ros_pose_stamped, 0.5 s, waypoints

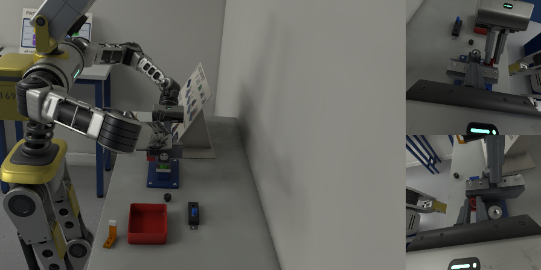R 350 14 119, -8 77 -63, 99 11 0, 14. L 399 59 140, -1 -78 -63, -100 2 -2, 0. Base. Camera 390 -1369 821, 8 90 -42, 100 -5 8
right_pose: {position: {x: 0.3500, y: 0.0139, z: 0.1194}, orientation: {x: -0.602, y: -0.674, z: -0.287, w: 0.318}}
right_gripper: {position: 0.0135}
left_pose: {position: {x: 0.3990, y: 0.0594, z: 0.1401}, orientation: {x: 0.628, y: -0.646, z: 0.308, w: 0.304}}
left_gripper: {position: 0.0000}
base: {forward: 0.0000, left: 0.0000, turn_left: 0.000}

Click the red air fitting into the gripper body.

right_pose: {position: {x: 0.3497, y: 0.0149, z: 0.1246}, orientation: {x: -0.607, y: -0.673, z: -0.281, w: 0.315}}
right_gripper: {position: 0.0000}
left_pose: {position: {x: 0.3993, y: 0.0593, z: 0.1353}, orientation: {x: 0.632, y: -0.651, z: 0.296, w: 0.298}}
base: {forward: 0.0000, left: -0.0001, turn_left: 0.000}
